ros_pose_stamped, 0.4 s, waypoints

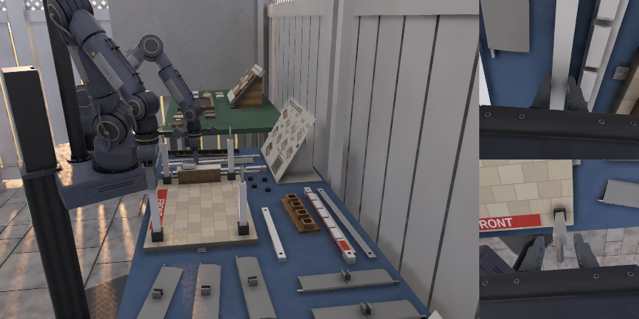R 84 -416 990, 1 0 -100, -45 -89 0, 42. L 451 43 824, 0 0 -100, -43 -90 0, 21. Base. Camera -249 -1385 1428, 51 78 -35, 83 -55 -2
right_pose: {position: {x: 0.0839, y: -0.4156, z: 0.9899}, orientation: {x: -0.972, y: 0.233, z: -0.006, w: 0.001}}
right_gripper: {position: 0.0423}
left_pose: {position: {x: 0.4508, y: 0.0427, z: 0.8243}, orientation: {x: -0.975, y: 0.222, z: -0.001, w: 0.000}}
left_gripper: {position: 0.0212}
base: {forward: 0.0000, left: 0.0000, turn_left: 0.000}

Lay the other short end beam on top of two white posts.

right_pose: {position: {x: 0.2162, y: -0.4527, z: 0.9918}, orientation: {x: -1.000, y: 0.005, z: 0.000, w: 0.002}}
right_gripper: {position: 0.0353}
left_pose: {position: {x: 0.4371, y: 0.0028, z: 0.9716}, orientation: {x: -0.967, y: 0.256, z: -0.002, w: 0.000}}
left_gripper: {position: 0.0003}
base: {forward: -0.0001, left: 0.0001, turn_left: 0.000}
